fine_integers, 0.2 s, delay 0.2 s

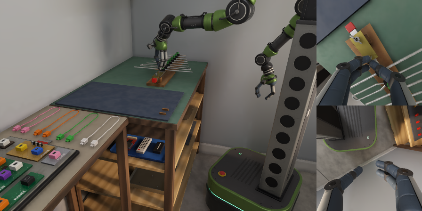R 103 -221 673, 12 0 -99, 99 0 12, 30, tips 0 -24 146, 12 23 147, -12 23 147. L 534 272 896, 0 0 -100, 96 -27 0, 0, tips 0 9 146, 12 -6 147, -12 -6 146. Base. Camera -303 1271 1260, 59 -69 -42, -76 -65 0
10314,-22107,67346,21558,21623,1314,3008,0,-2391,14551,1152,2327,14688,-1152,2328,14688,53407,27228,89596,-25077,-18920,44,0,0,923,14556,1152,-572,14653,-1151,-574,14632,0,0,0

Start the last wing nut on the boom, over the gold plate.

10307,-22104,67346,21562,21625,1326,2995,0,-2440,14617,1151,2323,14693,-1151,2323,14693,53488,27437,89325,-25373,-19129,-633,0,0,443,14390,1151,-56,14443,-1151,-64,14424,-3,3,-1
